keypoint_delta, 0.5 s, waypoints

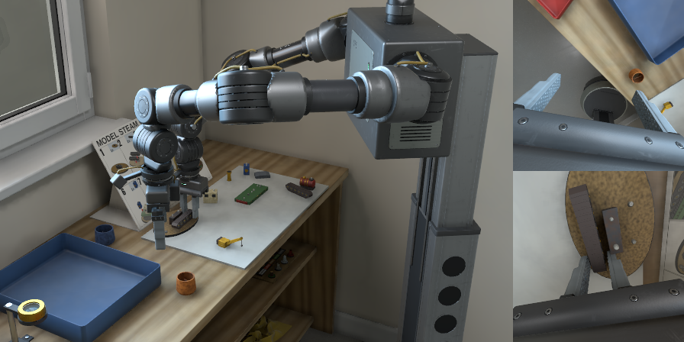R -201 1001 1857, 0 100 -1, -90 1 44, 27. L -209 758 1326, 0 100 0, -9 0 100, 110. Base. Camera 1034, 0 42 91, 100 0 0

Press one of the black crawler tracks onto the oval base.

R500500499476501515524500491 L500500500501500501501500501 B500500500
